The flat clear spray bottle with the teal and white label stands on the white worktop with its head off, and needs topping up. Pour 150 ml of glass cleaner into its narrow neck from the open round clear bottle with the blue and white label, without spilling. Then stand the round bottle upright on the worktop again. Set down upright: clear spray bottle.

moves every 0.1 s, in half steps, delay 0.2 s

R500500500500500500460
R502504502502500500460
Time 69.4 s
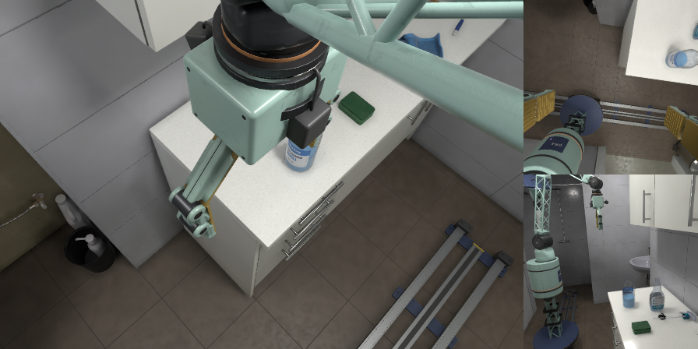C562 R503614315500600500571500571176e537480213

R505508505506498499460
R510518510510498498460
R517528515516496497466
R527546523522494498500
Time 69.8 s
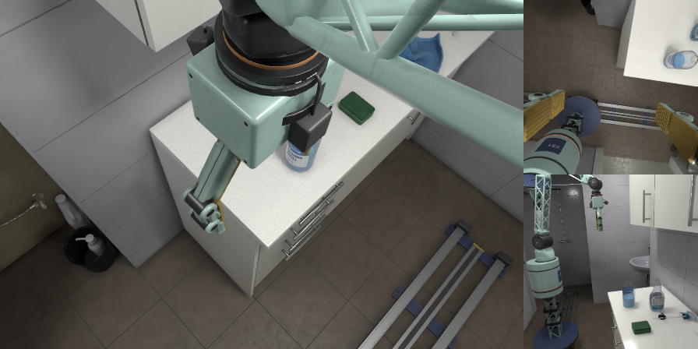C562 R504616315501600503570498571145e537480212

R537560532530492496500
R544572538532492498500
R546576540530492498500
R551578541528492499500
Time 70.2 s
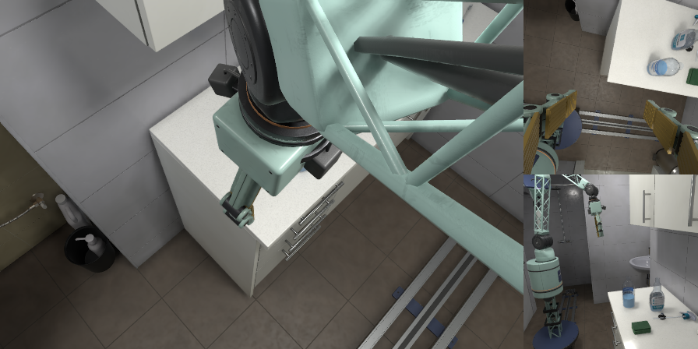C562 R510627321502598519566484573118e538480211

R551578541527494501500
R551578541525494503500
R551578541522496506500
R548576540518496507500
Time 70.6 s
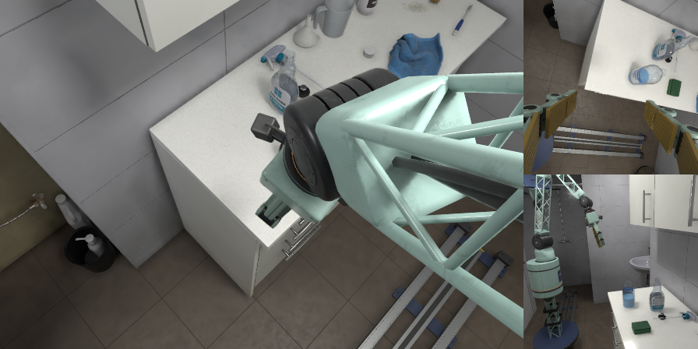C562 R521645330500593537563472572118e539481217

R548570538516496507500
R547566536514498512500
R552568539515498515500
R555574543516500517500
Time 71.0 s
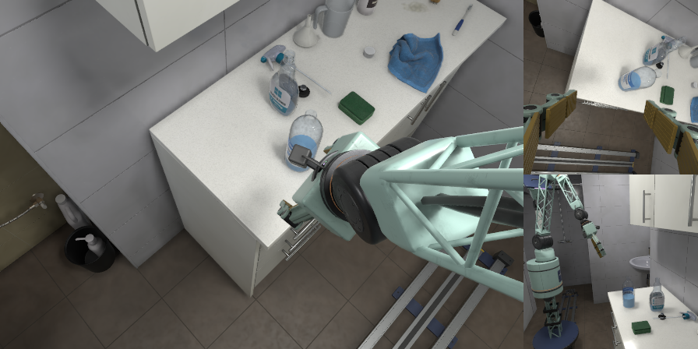C562 R530662339493587548562466571118e542486234

R551578543516500519500
R549576542516500521500
R544570537517502523500
R539566533515502524500
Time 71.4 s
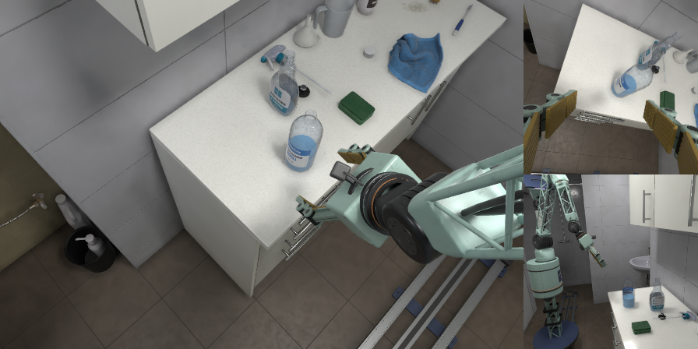C562 R541678348480580556566468568118e553497256

R537560532515502526500
R535558532517502527500
R530556529517502527500
R528552527518502529500
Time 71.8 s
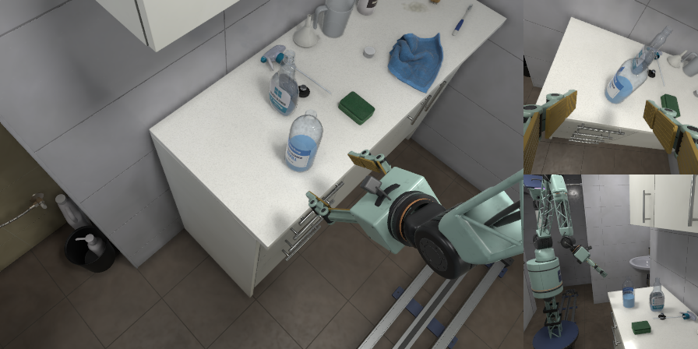C562 R549692355467569564572474564118e570514279

R525548526518502529500
R523544524520502531500
R519542523520502531500
R516538521522502530500
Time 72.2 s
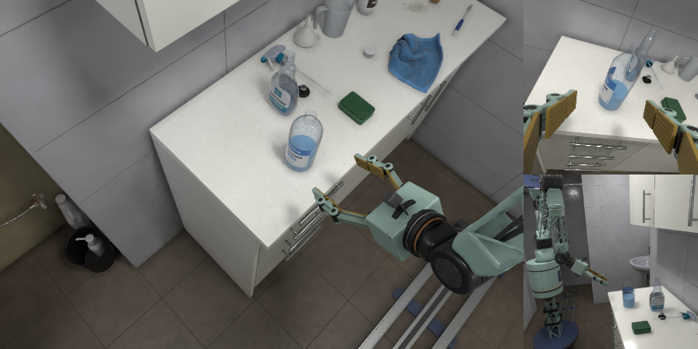C562 R555702361456553572578482560118e589536296

R512534520524500532500
R509530517524500532500
R509524515524500530500
R504520509524498528500
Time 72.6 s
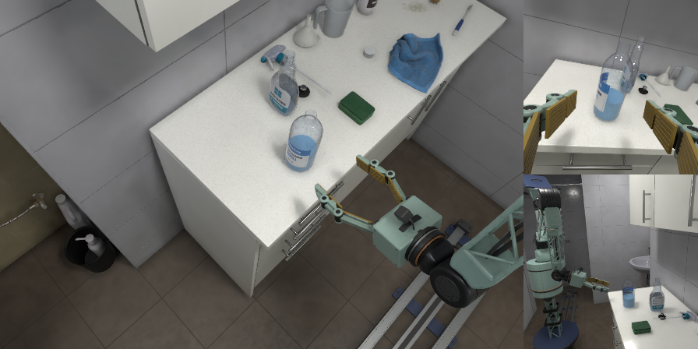C562 R558710365447531579581491558118e606563309

R501516508521498525500
R501510506516498519500
R497506505512498512500
R498506502510500508500
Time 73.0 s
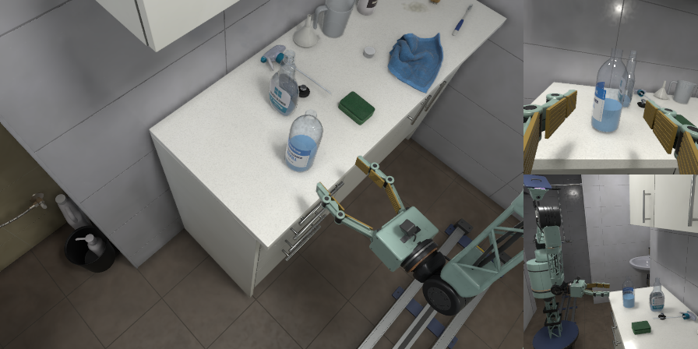C562 R559714368442509581581498558118e615587316

R498504502507500507500
R498502500505500505500
hold
R500500500
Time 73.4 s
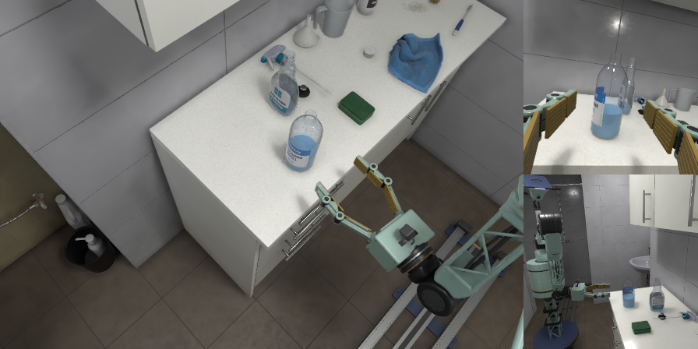C562 R558715368441501581581500559118e617597318

hold
R500500502
R495500507
R488500514
R479502528
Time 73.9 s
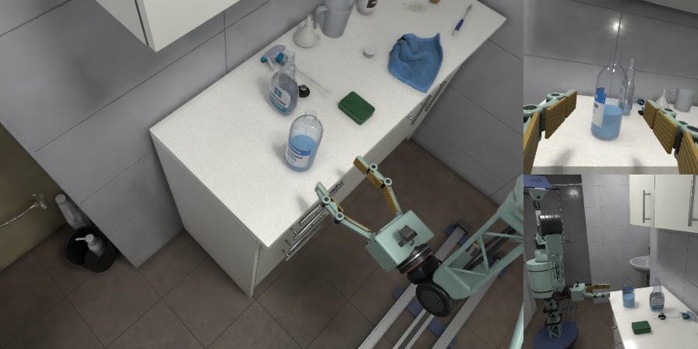C562 R558715368441500581581500559118e617598319

R471502542
R460502556
R451502566
R452502568
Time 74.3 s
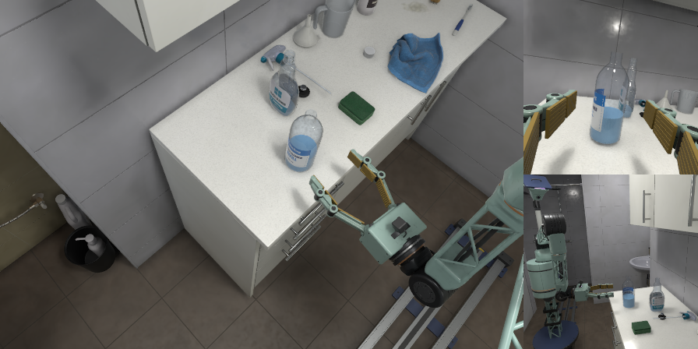C562 R554715374441500580580500559118e611598321

R457500563
R461500554
R466500545
R474500535
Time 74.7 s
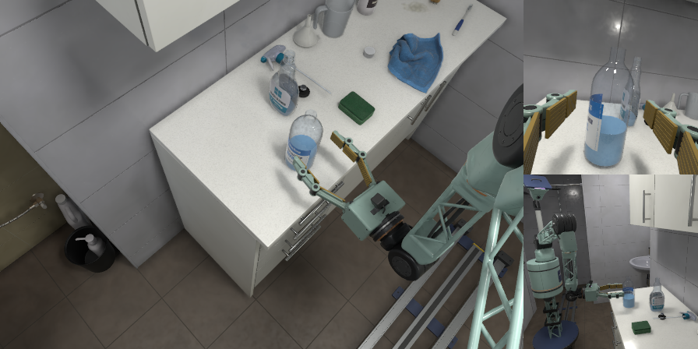C562 R544715388440499580580500560118e597598326

R481500528498504500460
R485500519498502500460
R490500512500502498460
R499500504500502498468
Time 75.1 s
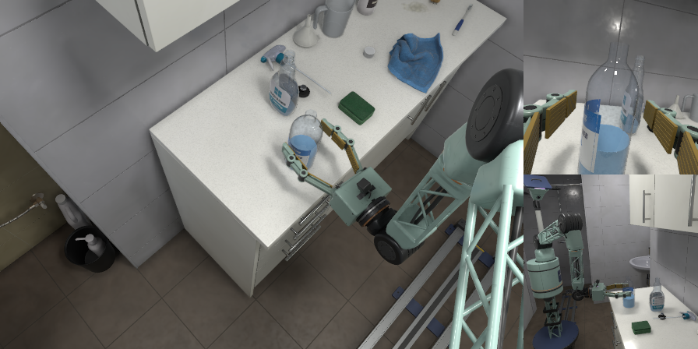C562 R538715397441500581581500559118e588598329

hold
R500500500
hold
R500500500
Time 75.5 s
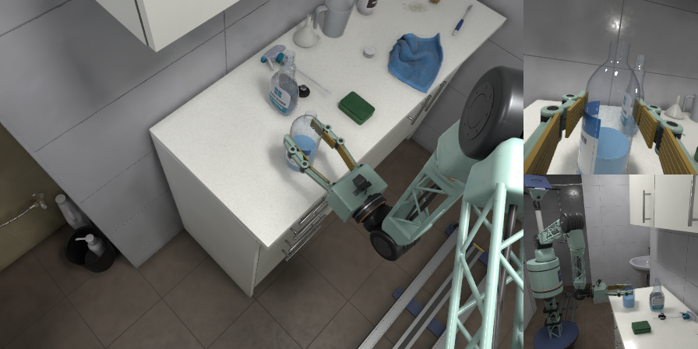C562 R537715398441500581581500559079e586597329

R500500500500500500495
hold
hold
R498492500
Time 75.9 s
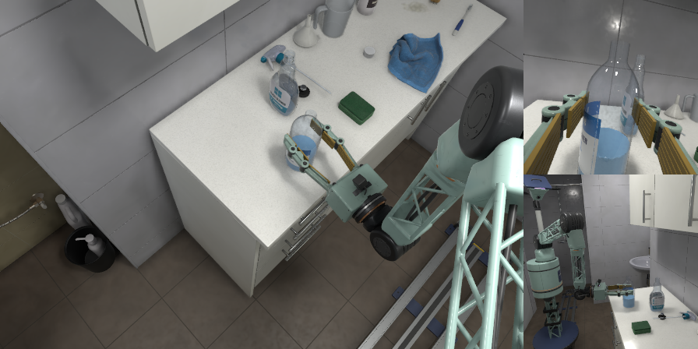C562 R537715398441500581581500559078e586597329

R497484505
R486470513497500505500
R476462523494500509500
R459462532488500514500
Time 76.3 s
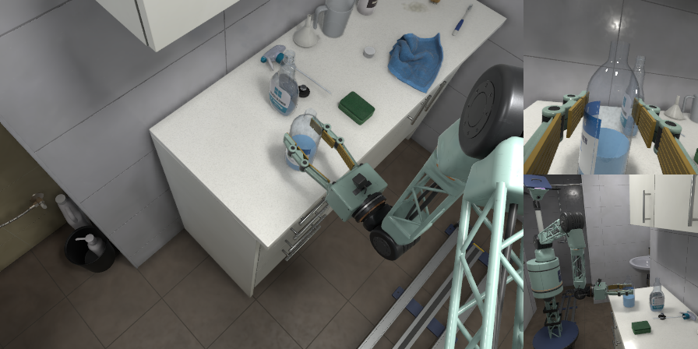C562 R536714399441500581581500559078e586595329

R450468538484502521500
R448472538482502526500
R447476534481502528500
R451478532479502528500
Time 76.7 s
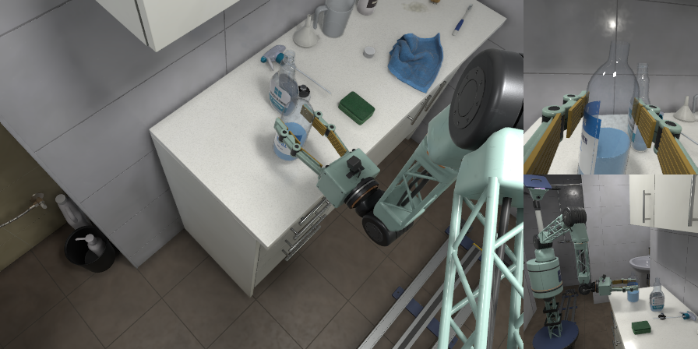C562 R528707405441501580580515559078e577588328

R455480531479502528500
R457480529479502528500
R460480528481502526500
R462478527481502526500
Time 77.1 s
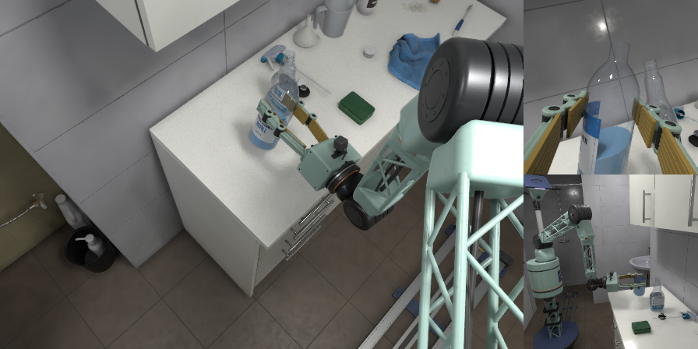C562 R517702413441500581574540554078e566585329

R466478527479502528500
R468480526479500528500
R472482526479500528500
R478482524479500528500
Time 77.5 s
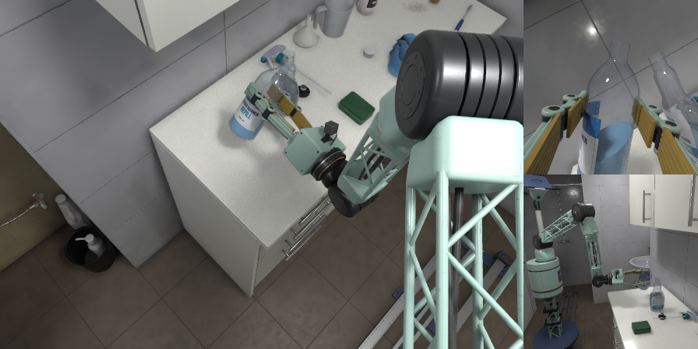C562 R509698419441500581563562546078e558582328

R482480524479502526500
R488480521481502526500
R493482518482502524500
R499488514486500521500
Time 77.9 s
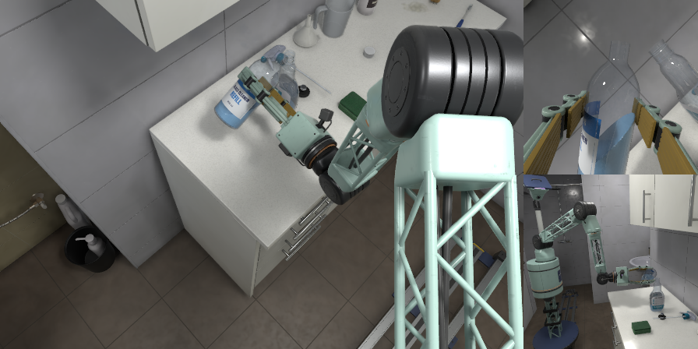C562 R504694425441500581548581535078e553579328

R500490510487500517500
R503492507490500514500
R503492506492500510500
R505496505493500507500
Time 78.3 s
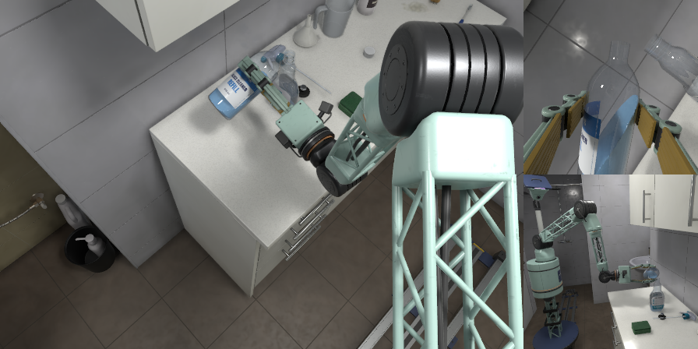C562 R503691428441500581534591525078e552578327

R502496502495500507500
hold
hold
R500500500
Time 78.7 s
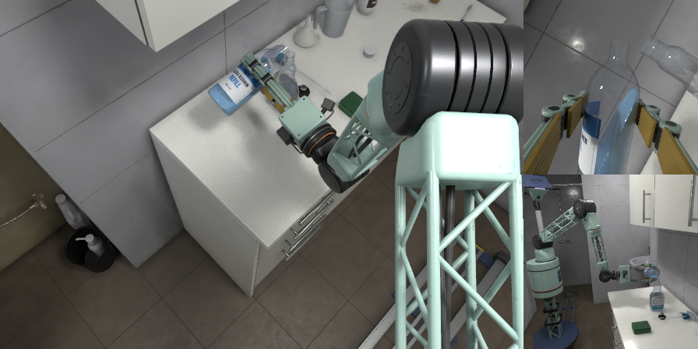C562 R503690429441500581529594521078e553577327

R500502500498500502500
R500502500497500505500
R500500500497500505500
R500500500495500505500
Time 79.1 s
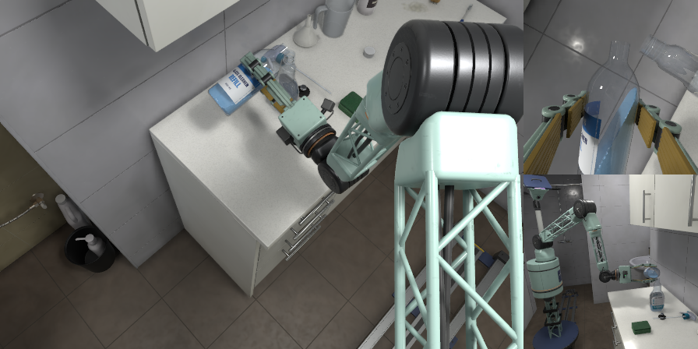C562 R503691429441500581528594520078e552577327

R498500498495500507500
R498498498494500509500
R498498500492500510500
R500494500492500512500
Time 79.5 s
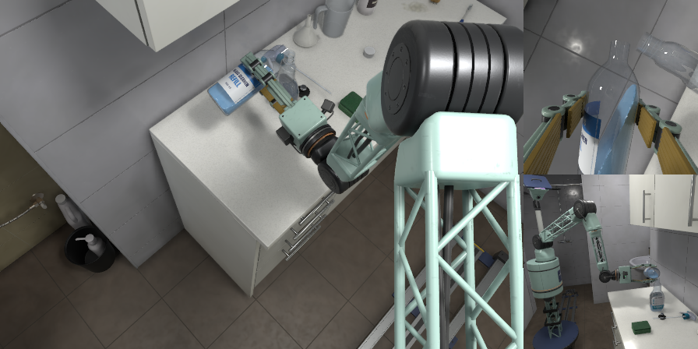C562 R503691429441500581524595518078e552577327

R500490500490500512500
R500488500490500514500
R500484498490500514500
R500486500490500512500
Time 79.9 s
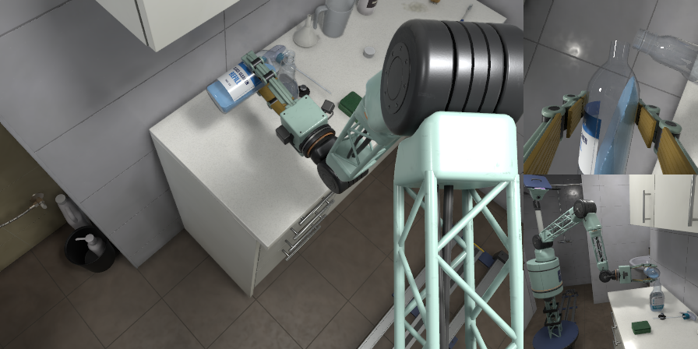C562 R503690429441500581517598512078e552577327

R500486500492500512500
R500486502492500512500
R500488502494500511500
R500490500494500509500
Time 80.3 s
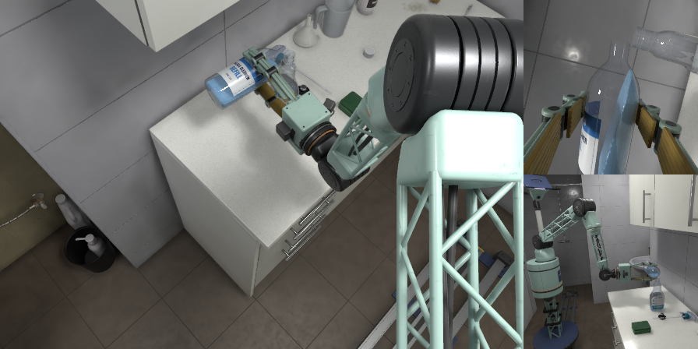C562 R503687429441500581508600505078e552574326

R502492500495500507500
R500492500497500505500
R500494500497500505500
R500496500
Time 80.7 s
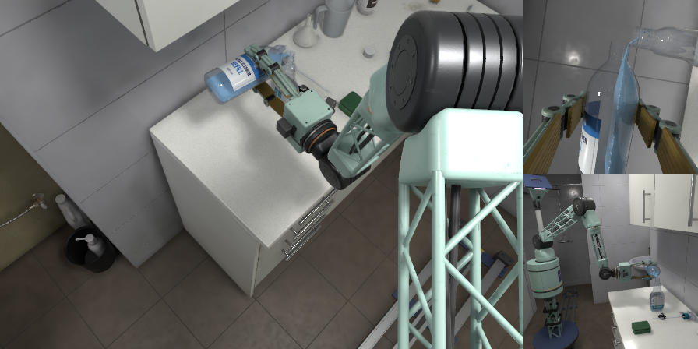C562 R503685429441500581501600501078e552573325

R502496500498500502500
R500498500498500502500
R500498500498500502500
hold
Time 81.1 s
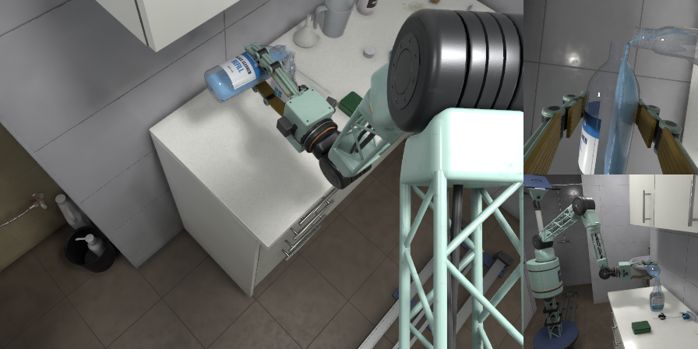C562 R503685429441500581499600499078e552572325

hold
hold
R500498500498500502500
hold
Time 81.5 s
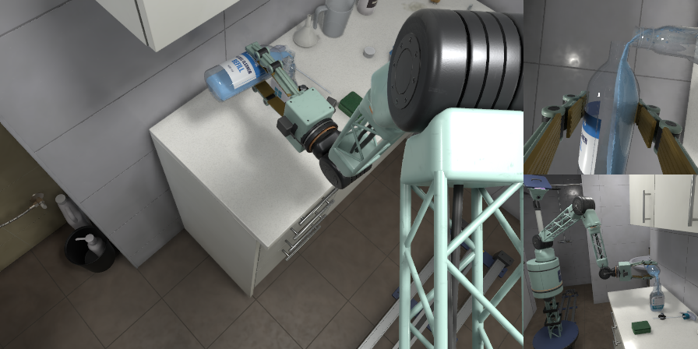C562 R503685429441500581498600499078e552572325

hold
R500498500
hold
hold
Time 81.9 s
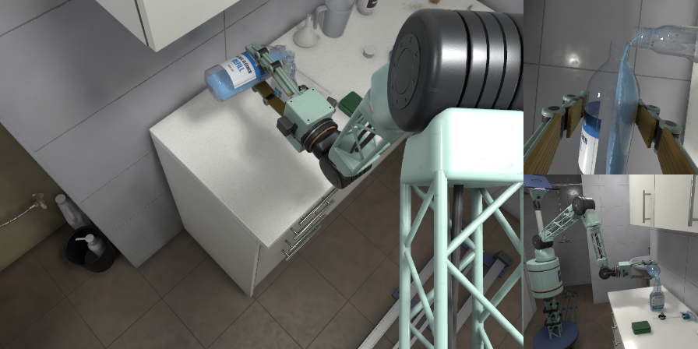C562 R503684429441500581497600498078e552572325

hold
R500496500498500502500
hold
hold
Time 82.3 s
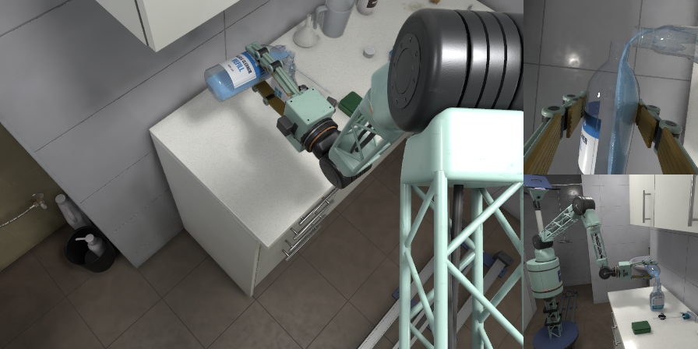C562 R503684429441500581497600498078e552572325

hold
hold
hold
hold
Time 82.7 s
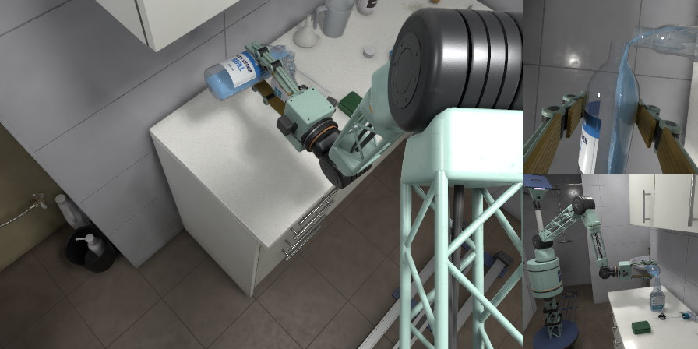C562 R503684429441500581497600497078e552571324

hold
hold
hold
hold
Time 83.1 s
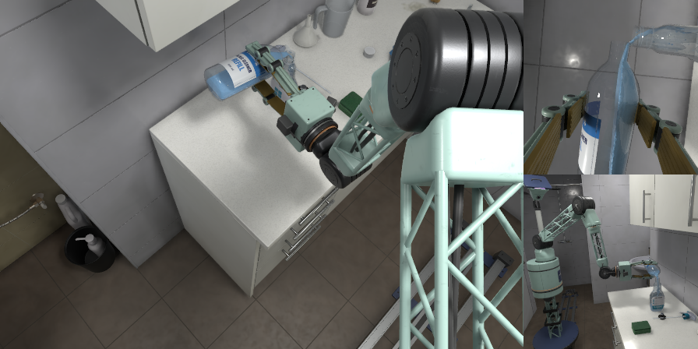C562 R503684429441500581496600497078e552571324

R502498500498500502500
hold
R500498500
hold
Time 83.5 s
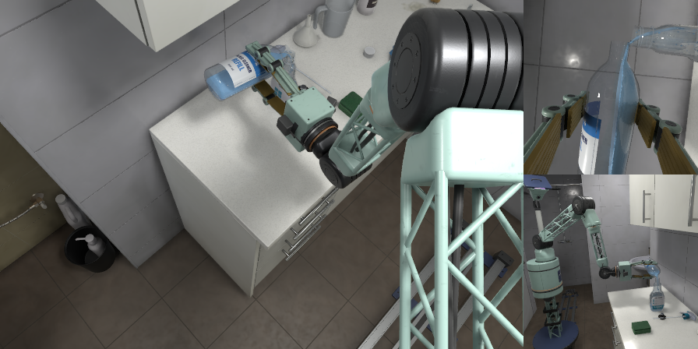C562 R503684429441500581496600497078e552571324

R500498500
hold
hold
R500498500498500502500
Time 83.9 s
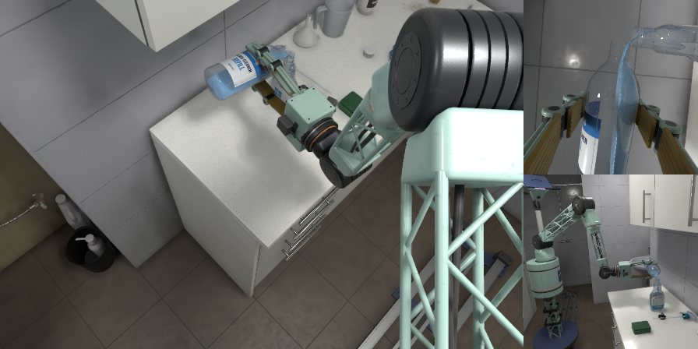C562 R503684429441500581496600497078e552571324

R500496500
hold
hold
hold
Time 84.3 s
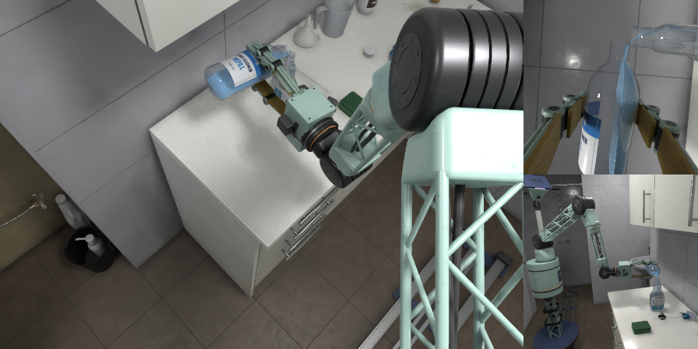C562 R503684429441500581495600496078e552571324

hold
hold
R500498500498500502500
hold
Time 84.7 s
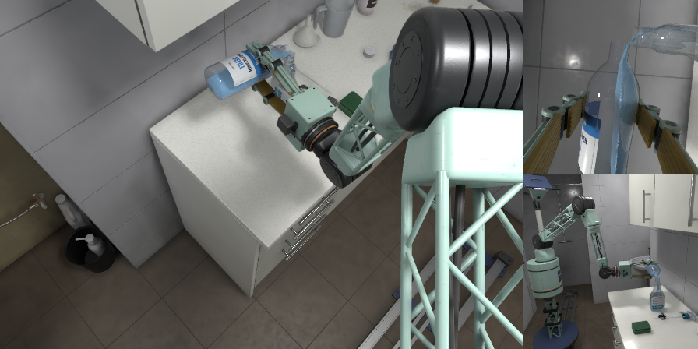C562 R503684429441500581495600496078e552571324

hold
hold
R500498500
hold
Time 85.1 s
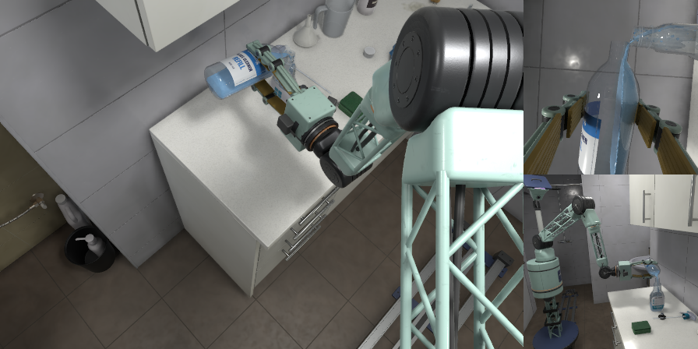C562 R503683429441500581494600496078e552571324

hold
R500498500498500502500
hold
R502498500
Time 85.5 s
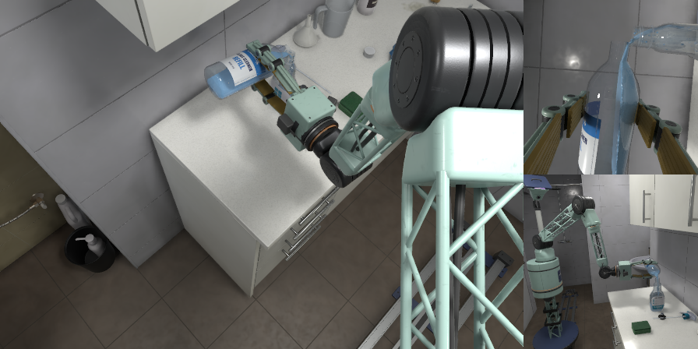C562 R503683429441500581494600496078e552571324

hold
R500498500
hold
R500498500
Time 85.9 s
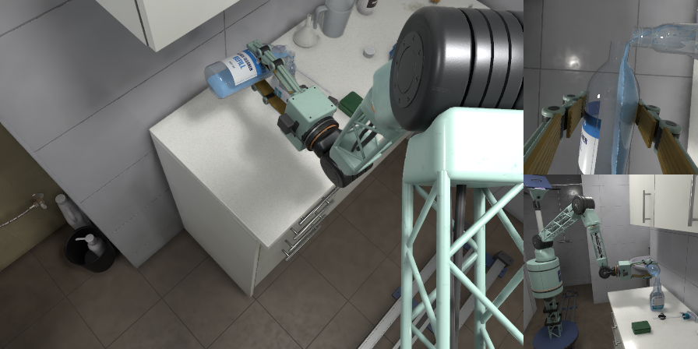C562 R503683429441500581493600495078e552571324

R500498500498500502500
R500498500
hold
hold
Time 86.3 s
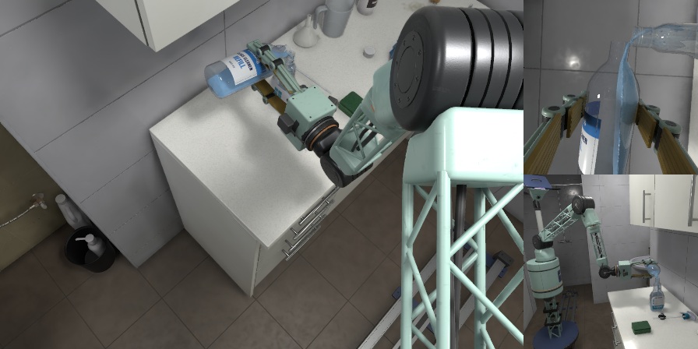C562 R503683429441500581493600495078e552571324

R500498500
hold
hold
hold
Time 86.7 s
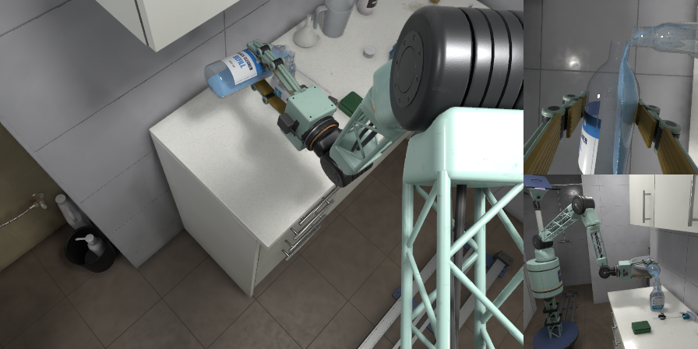C562 R503683430441500581492600494078e552571324

hold
hold
hold
hold
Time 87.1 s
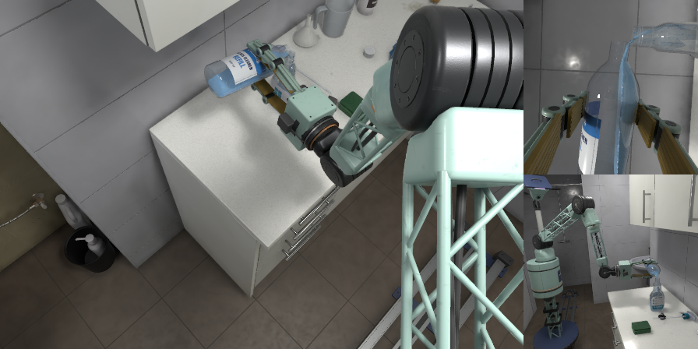C562 R503683430441500581492600494078e552570324

hold
R500500498502500498500
R500504498503500495500
R500508498506500491500
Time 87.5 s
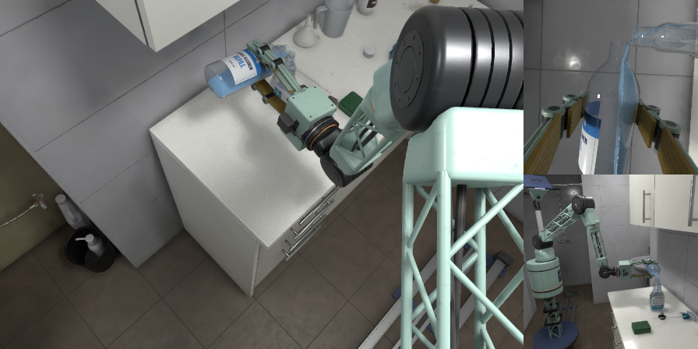C562 R503683430441500581492600494078e552570324

R498514498512500486500
R498518498516500479500
R498520498518500476500
R500520498519500474500
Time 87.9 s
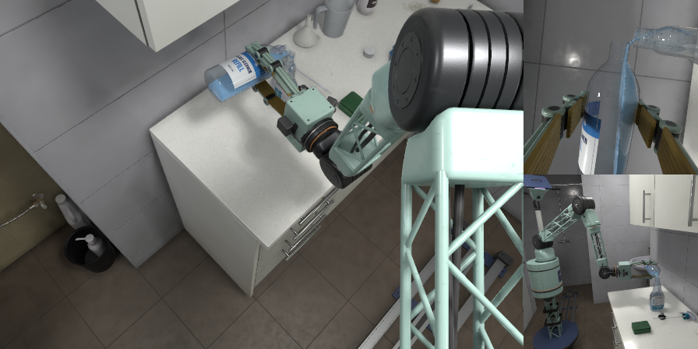C562 R503685429441500581500600500078e552572325

R502518498519500472500
R501516496519500472500
R499516492519500472500
R500518488519500474500
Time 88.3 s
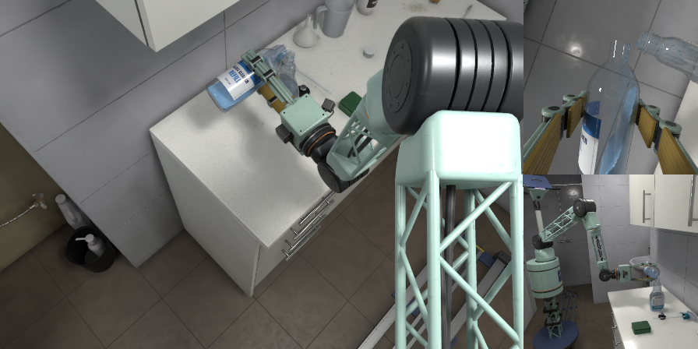C562 R503689429441500581521597515078e552576326

R501518482519500474500
R508516476521500474500
R514516475521498474500
R520518476519498474500
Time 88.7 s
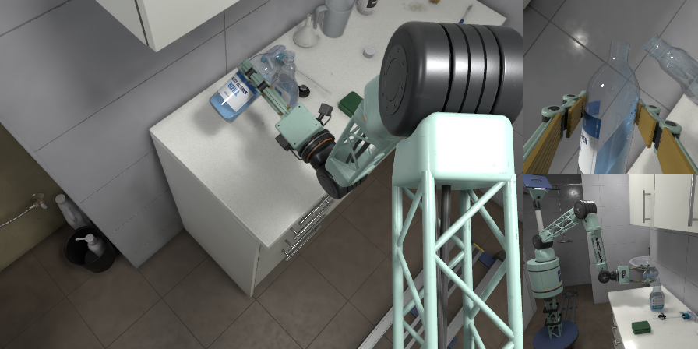C562 R503693426442500581541586529078e552578327

R524518475519498472500
R527518472521498472500
R531518472521498474500
R536518473521500474500
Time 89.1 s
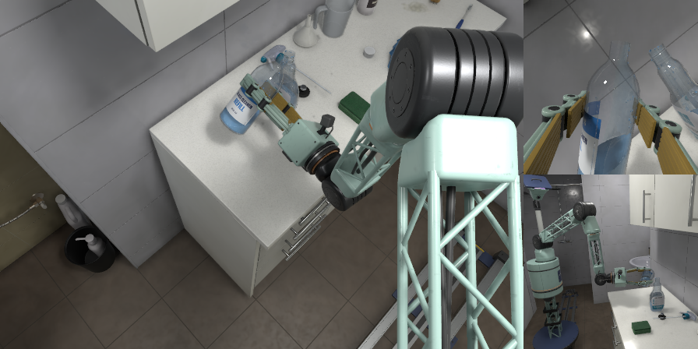C562 R507697421442500581559569542078e556581328

R540518472519500474500
R541518470519498474500
R545518471519498474500
R545518471519498474500
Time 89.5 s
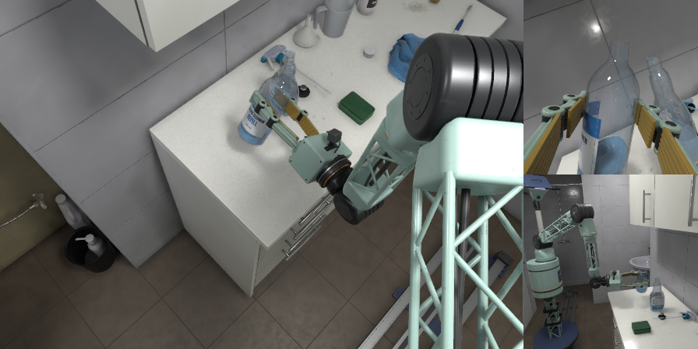C562 R515701414442500581572547551078e562584329

R543516471518498476500
R541516472516498479500
R540518474515500481500
R536518477513500483500
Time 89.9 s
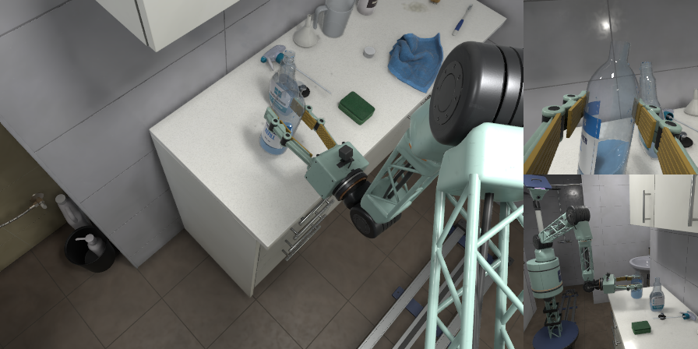C562 R525705408442500581579523557078e572587329

R534518477511498484500
R528520476508498488500
R523524479505500493500
R515524485503500495500
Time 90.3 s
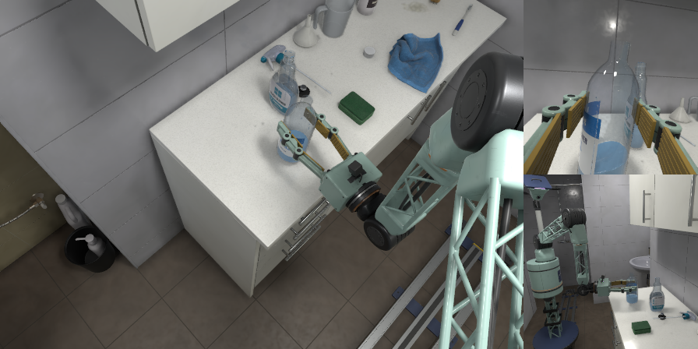C562 R533709402441500581581505558078e581591328

R508520490
R503514495
R502510498
R500504500
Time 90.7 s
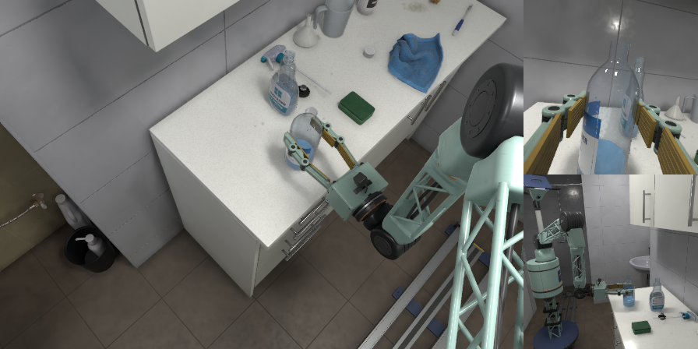C562 R536714399441500581581501559078e586596329

hold
hold
R500500500502500500500
hold
